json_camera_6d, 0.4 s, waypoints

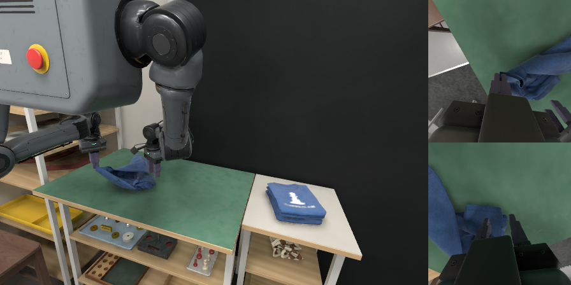R -292 147 1032, -7 94 33, 72 28 -63, 42. L -532 100 949, -7 95 32, 73 -17 66, 3. Base. Camera 571, 7 -94 -33
{"right": {"position": [-0.292, 0.147, 1.032], "rotation": [0.688, -0.196, 0.699, 0.723, 0.276, -0.634], "gripper": 0.042}, "left": {"position": [-0.532, 0.100, 0.949], "rotation": [-0.676, -0.279, 0.682, 0.734, -0.170, 0.658], "gripper": 0.003}, "base": [0.000, 0.000, 0.000]}

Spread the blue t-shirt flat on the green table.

{"right": {"position": [-0.292, 0.167, 1.051], "rotation": [0.812, -0.139, 0.567, 0.580, 0.301, -0.757], "gripper": 0.042}, "left": {"position": [-0.532, 0.100, 0.950], "rotation": [-0.677, -0.278, 0.681, 0.733, -0.170, 0.659], "gripper": 0.000}, "base": [0.000, 0.000, 0.000]}
